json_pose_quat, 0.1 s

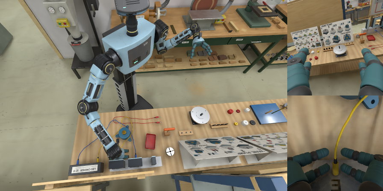R 408 -494 31, 0 0 -100, 65 76 0, 20, tips 19 -19 109, 19 18 109, -19 18 109, -19 -18 109. L 362 399 361, 75 -59 -31, -66 -72 -22, 112, tips 19 66 131, 19 -66 131, -19 -66 131, -19 66 131. Base. Camera 589 -459 1051, -35 37 -86, 71 70 1
{"right": {"position": [0.408, -0.494, 0.031], "rotation": [0.001, 0.346, 0.938, 0.001], "gripper": 0.020, "thumb": [0.019, -0.019, 0.109], "index": [0.019, 0.018, 0.109], "middle": [-0.019, 0.018, 0.109], "ring": [-0.019, -0.018, 0.109]}, "left": {"position": [0.362, 0.399, 0.361], "rotation": [0.126, 0.729, -0.353, 0.572], "gripper": 0.112, "thumb": [0.019, 0.066, 0.131], "index": [0.019, -0.066, 0.131], "middle": [-0.019, -0.066, 0.131], "ring": [-0.019, 0.066, 0.131]}, "base": [0.000, 0.000, 0.000]}

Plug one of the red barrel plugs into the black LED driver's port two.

{"right": {"gripper": 0.027, "thumb": [0.019, -0.022, 0.109], "index": [0.019, 0.021, 0.109], "middle": [-0.019, 0.021, 0.109], "ring": [-0.019, -0.022, 0.109]}}
